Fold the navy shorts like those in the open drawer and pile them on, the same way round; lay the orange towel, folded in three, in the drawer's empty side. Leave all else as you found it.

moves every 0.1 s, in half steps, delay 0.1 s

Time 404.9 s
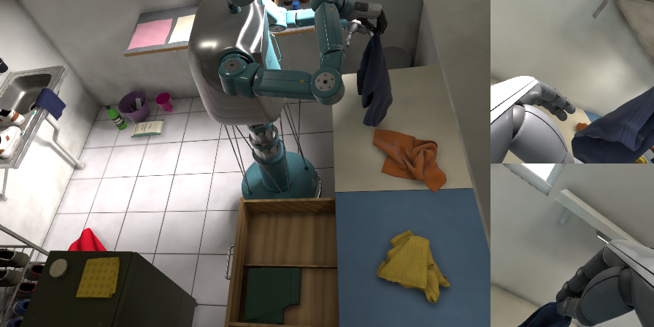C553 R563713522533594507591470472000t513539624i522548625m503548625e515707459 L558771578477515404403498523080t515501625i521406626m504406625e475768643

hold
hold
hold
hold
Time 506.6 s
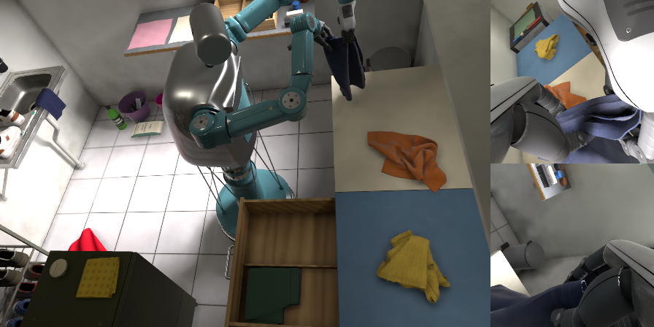C553 R526745554548588496509500600016t516531623i521561624m504563624e487728467 L541741553499598519492481598000t518456622i517441626m504449623e490713608

Rt502521491i499485494m500491497
Rt502519492i499486494m500493498
Rt502520491i499485494
Ri500484494m500494498
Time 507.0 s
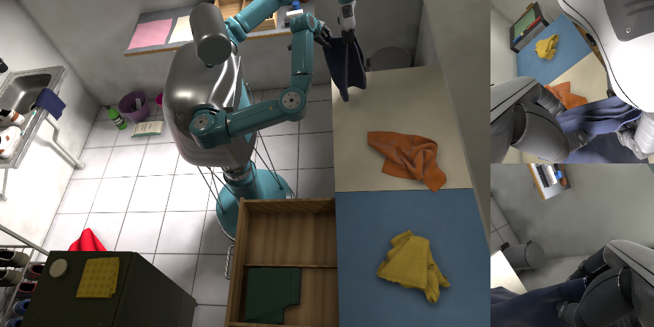C553 R526745554548588496509500600001t516539621i520555623m504555622e487728467 L541741553499598519492481598000t518456622i517441626m504449623e490713608

Rt503522490i500483493m500494498
Rt503523490i500482493m500493498
Rm501492498
Ri503481492
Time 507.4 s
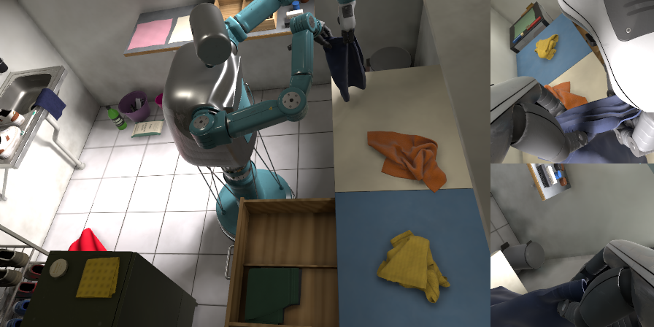C553 R526745554548588496509500600001t514538622i516554624m504553623e487728467 L541741553499598519492481598000t518456622i517441626m504449623e490713608

Rt505525489i503481492m501492497
Ri502481491
Rt503527488i499481491m500492496
Ri499480491m500491496
